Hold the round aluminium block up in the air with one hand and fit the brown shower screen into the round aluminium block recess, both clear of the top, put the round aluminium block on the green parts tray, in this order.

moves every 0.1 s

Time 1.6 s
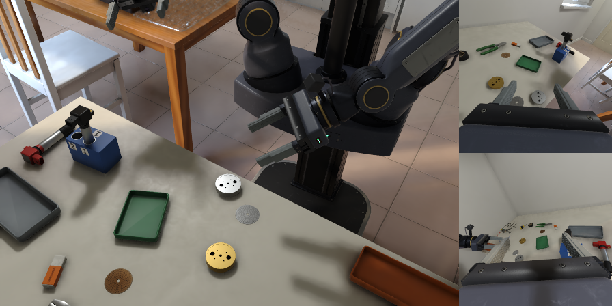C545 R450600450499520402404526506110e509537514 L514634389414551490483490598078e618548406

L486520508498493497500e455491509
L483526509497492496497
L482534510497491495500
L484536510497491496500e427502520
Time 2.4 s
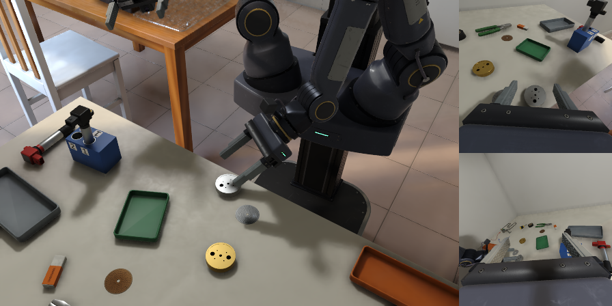C545 R450600451499520402404526506110e509537514 L501659395423557471464500593075e565550427

L496511503e469512532
hold
hold
hold
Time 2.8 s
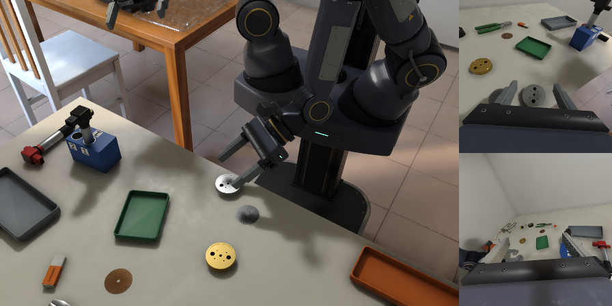C545 R450600451499520402404526506110e509537514 L500661396424557469462500593075e557553435

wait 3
L502499501
hold
hold
L501501500
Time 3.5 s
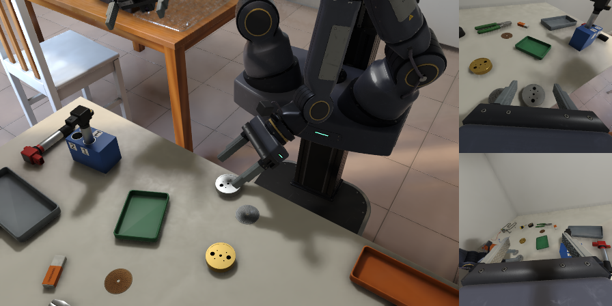C545 R450600451499520402404526506110e509537514 L501661396424557469462500593075e557553435

L502509500e487509503
L502518500e476518507
L502522500e472523510
L502519500e474523511
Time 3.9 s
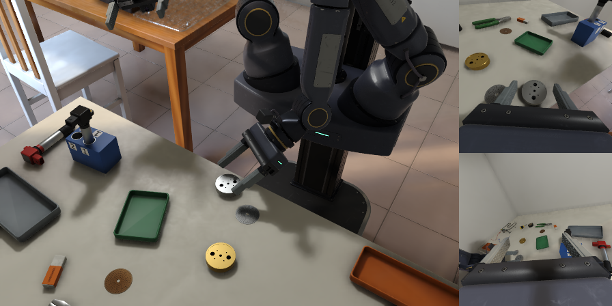C545 R450600451499520402404526506110e509537514 L501666396424558469462500593075e550558437

L502514500e480518511
L501509501e487512509
hold
hold
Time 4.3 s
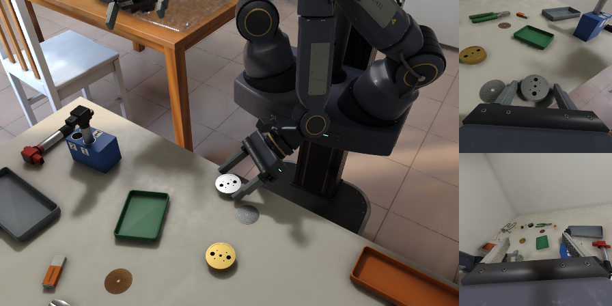C545 R450600451499520402404526506110e509537514 L501671396424557469462500593075e544564440

hold
hold
L501500500500500500460
L501500500500500500460
L501500500500500500460
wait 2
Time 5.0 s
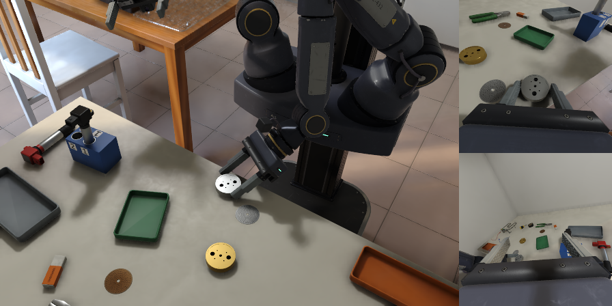C545 R450600451499520402404526506110e509537514 L501671396424558469462500593057e544564440

L501500500500500500460
L501500499500500500490
L501500500500500500490
R502500498 L501499499500500500490
R502503489502500501500 L503492498
R502508478504499501489 L505483494
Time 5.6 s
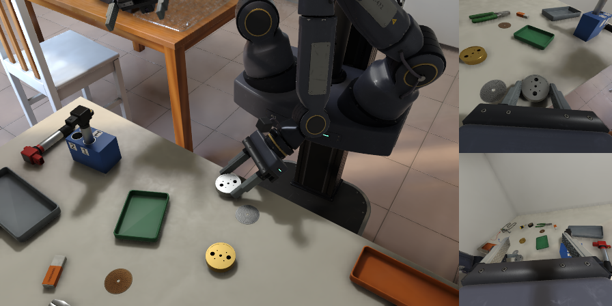C545 R450601449499521402404526506110e509538514 L501670395424558469462500593057e545563440

R502513465507499502500 L510472488
R501518455509499503476 L517466481
R501519452510499503500 L524468472500501501500
R501520449510499503462 L529472464
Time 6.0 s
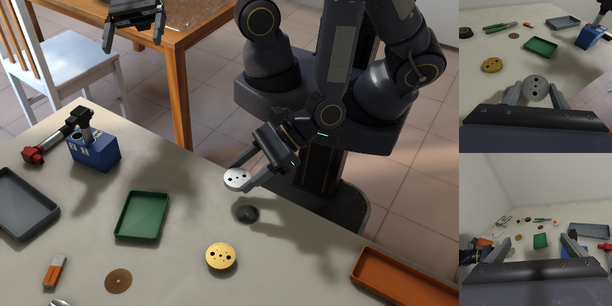C545 R450608432501532405403522507096e503539514 L507658388424557470463500593057e559552434

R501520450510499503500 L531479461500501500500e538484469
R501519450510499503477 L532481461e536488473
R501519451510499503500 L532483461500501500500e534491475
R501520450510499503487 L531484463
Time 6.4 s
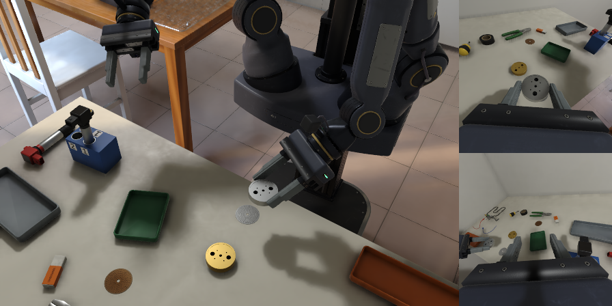C545 R450616411501545410402517507059e489542511 L520650372424558471464500593057e574546422

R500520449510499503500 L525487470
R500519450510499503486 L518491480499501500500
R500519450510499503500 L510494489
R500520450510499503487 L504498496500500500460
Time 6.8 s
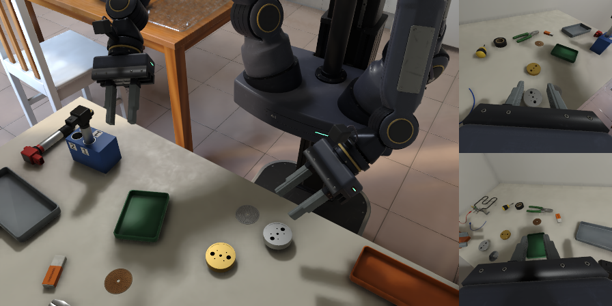C545 R451625390501557418401512507032e476547498 L528647362423557471465500594047e582545417

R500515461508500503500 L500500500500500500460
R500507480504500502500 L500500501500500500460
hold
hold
